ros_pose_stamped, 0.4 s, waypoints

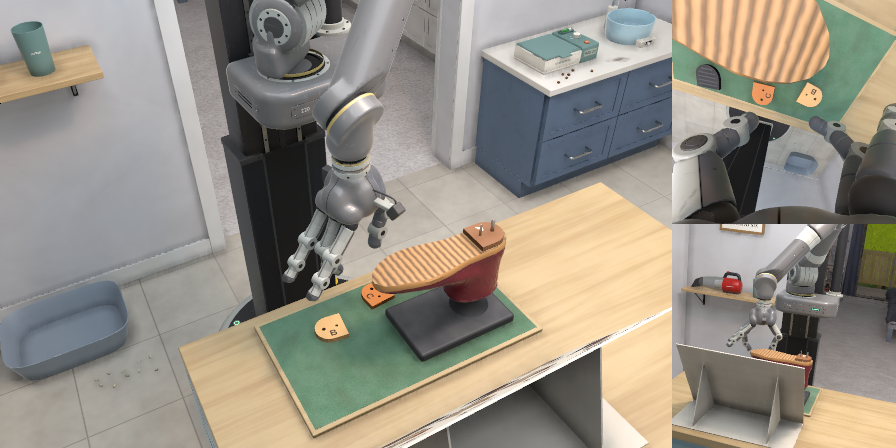R 438 -90 164, 0 1 -100, 23 -97 -1, 68, tips 0 -47 173, 30 125 157, 0 45 175, -30 125 157. Camera 1162 -502 909, -69 36 -63, 50 86 -5
pose: {position: {x: 0.4380, y: -0.0901, z: 0.1637}, orientation: {x: -0.993, y: -0.116, z: 0.001, w: 0.005}}
gripper: {position: 0.0681}
thumb: {thumb_x: 0.0000, thumb_y: -0.0466, thumb_z: 0.1726}
index: {index_x: 0.0303, index_y: 0.1248, index_z: 0.1569}
middle: {middle_x: 0.0000, middle_y: 0.0448, middle_z: 0.1748}
ring: {ring_x: -0.0303, ring_y: 0.1249, ring_z: 0.1569}

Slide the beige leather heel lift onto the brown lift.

pose: {position: {x: 0.4435, y: -0.1578, z: 0.0550}, orientation: {x: -0.996, y: 0.090, z: -0.001, w: -0.001}}
gripper: {position: 0.0684}
thumb: {thumb_x: 0.0000, thumb_y: -0.0469, thumb_z: 0.1725}
index: {index_x: 0.0303, index_y: 0.1247, index_z: 0.1569}
middle: {middle_x: 0.0000, middle_y: 0.0447, middle_z: 0.1749}
ring: {ring_x: -0.0303, ring_y: 0.1240, ring_z: 0.1572}
